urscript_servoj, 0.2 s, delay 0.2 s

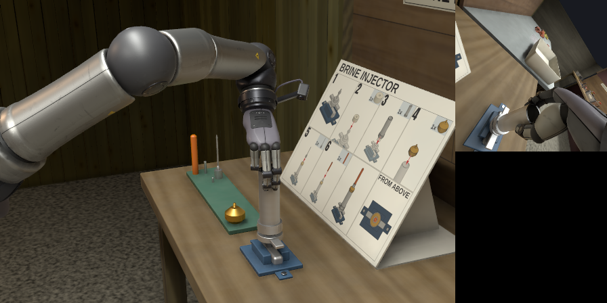R joints 135 40 37 85 -73 -108 149, 473 -313 150, 0 0 -100, -56 -83 0, 29, tips 12 18 104, 20 59 105, 5 59 105, -8 36 47. Torso joints 688. Base. Camera -136 -1048 541, 55 77 -34, 80 -59 -4
servoj([2.3518, 0.6936, 0.6459, 1.4888, -1.2779, -1.8806, 2.5964])
rq_move(164)
set_thumb([0.012, 0.018, 0.104])
set_index([0.020, 0.059, 0.105])
set_middle([0.005, 0.059, 0.105])
set_ring([-0.008, 0.036, 0.047])
set_torso([0.688])
set_base([0.000, 0.000, 0.0000])

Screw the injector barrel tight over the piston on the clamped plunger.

servoj([2.4907, 0.6880, 0.5203, 1.6526, -1.3524, -1.7035, 2.3770])
rq_move(135)
set_thumb([0.012, 0.013, 0.105])
set_index([0.020, 0.064, 0.105])
set_middle([0.005, 0.065, 0.105])
set_ring([-0.008, 0.035, 0.047])
set_base([0.000, 0.000, 0.0003])
